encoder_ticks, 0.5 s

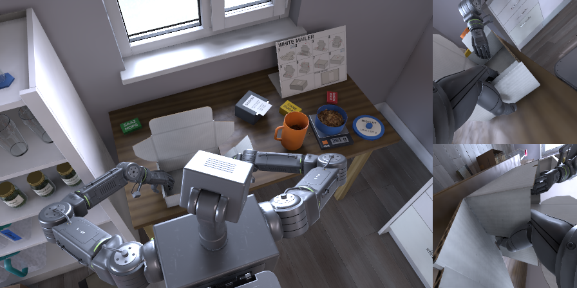R joints 47 57 -80 110 49 -28 -35, 480 -154 25, 54 -7 -84, 7 100 -3, 0, tips 12 31 104, 18 41 105, 3 41 104, -11 40 102, -24 40 92. L joints 72 45 -99 96 106 -43 -54, 457 99 44, -1 -2 -100, 2 100 -2, 38, tips 13 -14 104, 18 -65 105, 3 -65 105, -11 -66 102, -23 -67 92. Torso joints 705. Base. Camera -223 55 1261, 55 -15 -82, -31 -95 -3
2588,2700,1135,3304,2607,1731,1646,0,12,31,104,18,41,105,3,41,104,-11,40,102,-24,40,92,2862,2559,924,3146,3255,1564,1430,38,13,-14,104,18,-65,105,3,-65,105,-11,-66,102,-23,-67,92,705,0,0,2048

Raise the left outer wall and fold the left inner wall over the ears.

2589,2696,1131,3292,2617,1737,1640,0,22,62,89,16,21,94,3,38,102,-9,32,98,-24,40,92,2859,2556,926,3138,3259,1561,1425,31,13,-19,104,18,-60,105,3,-61,105,-11,-61,102,-23,-63,92,705,0,0,2048
